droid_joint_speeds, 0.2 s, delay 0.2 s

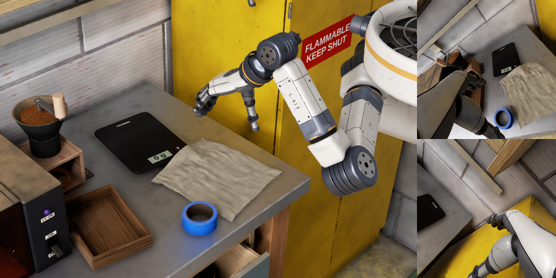R joints 123 2 -86 75 -95 93 -108, 462 80 357, 0 0 -100, 100 0 0, 96, tips 15 -12 123, 21 106 124, 4 106 125, -13 107 122, -28 104 102. L joints -51 63 99 126 95 -99 9, 259 399 262, 0 0 -100, -100 0 0, 96, tips 15 12 123, 21 -106 124, 4 -106 125, -13 -107 122, -28 -104 102. Torso joints 633. Camera -358 1417 1081, 44 -67 -59, -83 -56 1

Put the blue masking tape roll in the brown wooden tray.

[0.00, 0.00, 0.00, 0.00, 0.00, 0.00, 0.00, 0.00, 0.000, 0.000, 0.000, 0.000, 0.000, 0.000, 0.000, 0.000, 0.000, 0.000, 0.000, 0.000, 0.000, 0.000, 0.000, -0.02, -0.17, -0.27, -0.12, -0.21, 0.23, -0.27, 0.00, 0.000, 0.000, 0.000, 0.000, 0.000, 0.000, 0.000, 0.000, 0.000, 0.000, 0.000, 0.000, 0.000, 0.000, 0.000, 0.000]
